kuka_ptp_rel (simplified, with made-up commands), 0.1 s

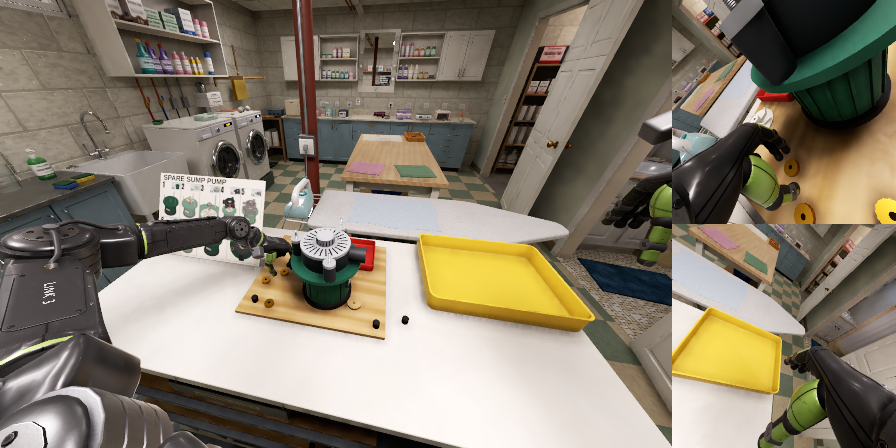R joints 119 43 -93 83 -96 81 -138, 578 -238 1209, -1 0 -100, 100 -4 -1, 96, tips 15 -12 123, 21 106 124, 4 106 125, -13 107 122, -28 104 102. L joints 101 77 -121 88 108 -35 -24, 492 446 901, -1 0 -100, -92 40 1, 41, tips 15 -19 124, 23 -76 126, 6 -72 125, -10 -42 60, -22 -41 54. Torso joints 434. Base. Camera 102 43 1423, 74 39 -55, 47 -88 0

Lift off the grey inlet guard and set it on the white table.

L: PTP_REL {A1 2.26, A2 0.76, A3 1.47, A4 1.25, A5 -1.87, A6 -3.36, A7 2.67}
L: GRIP(49.5)
L: SET_thumb({thumb_x -0.1, thumb_y 5.2, thumb_z -0.2})
L: SET_index({index_x 0.1, index_y -5.5, index_z 0.2})
L: SET_middle({middle_x 0.0, middle_y -5.4, middle_z 0.0})
